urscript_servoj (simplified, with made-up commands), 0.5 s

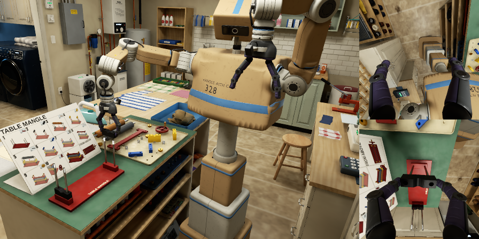R joints 108 41 -119 81 -75 16 29, 439 -384 214, 0 0 -100, -17 99 0, 70, tips 0 -45 146, 0 42 147. L joints 165 10 -141 91 -69 72 -122, 340 230 521, 0 0 -100, 0 -100 0, 126, tips 0 75 146, 0 -74 147. Torso joints 686. Base. Camera 1100 520 725, -74 -56 -38, -62 79 4
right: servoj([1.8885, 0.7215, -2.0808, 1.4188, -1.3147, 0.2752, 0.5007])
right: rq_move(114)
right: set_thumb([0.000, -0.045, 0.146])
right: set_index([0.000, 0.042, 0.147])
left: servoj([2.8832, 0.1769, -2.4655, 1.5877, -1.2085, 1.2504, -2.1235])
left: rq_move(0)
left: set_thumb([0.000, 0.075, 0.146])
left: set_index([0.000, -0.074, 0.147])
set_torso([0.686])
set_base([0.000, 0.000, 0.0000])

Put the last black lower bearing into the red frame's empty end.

right: servoj([1.8649, 0.6256, -2.0903, 1.2650, -1.3089, 0.3182, 0.4428])
right: rq_move(143)
right: set_thumb([0.000, -0.027, 0.144])
right: set_index([0.000, 0.016, 0.142])
left: servoj([2.8851, 0.1789, -2.4642, 1.5903, -1.2093, 1.2509, -2.1226])
set_base([0.000, 0.000, 0.0001])
